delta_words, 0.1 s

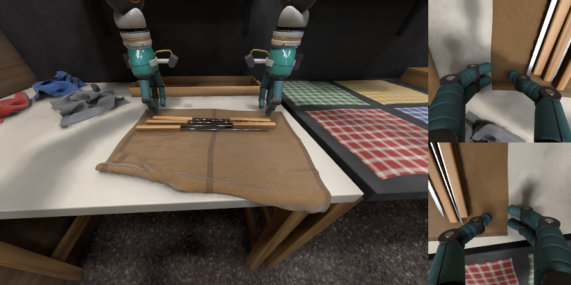R 155 186 385, -1 100 3, 6 -3 100, 24, tips 0 -21 145, 12 20 147, -12 20 147. L -172 188 400, 0 100 5, 2 5 -100, 24, tips 0 21 145, 12 -20 147, -12 -20 146. Base. Head -3 40. Camera 211, 0 64 77, 100 0 0

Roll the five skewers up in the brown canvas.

R down 7 tipnear 1 open 1t500500500i500500500m500500500 L down 6 tipnear 1 close 1t500500500i500499500m500501500 B500500500 E501499
